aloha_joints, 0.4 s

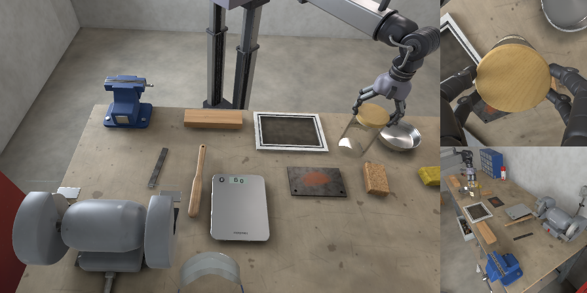R joints -81 219 241 0 -90 -27, 205 928 181, 0 0 -100, -29 96 0, 86, tips 18 -51 146, 18 50 146, -18 50 146, -18 -51 146. Torso joints 940. Camera 1013 1024 796, -45 -42 -78, -72 70 4
[-1.405, 0.219, 0.241, -0.001, -1.571, -0.465, 0.68, 0.018, -0.051, 0.146, 0.018, 0.050, 0.146, -0.018, 0.050, 0.146, -0.018, -0.051, 0.146, 0.940]

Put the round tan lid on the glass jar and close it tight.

[-1.405, 0.219, 0.241, -0.001, -1.571, -0.465, 0.56, 0.018, -0.018, 0.141, 0.019, -0.001, 0.134, -0.017, 0.000, 0.134, -0.017, 0.000, 0.135, 0.939]
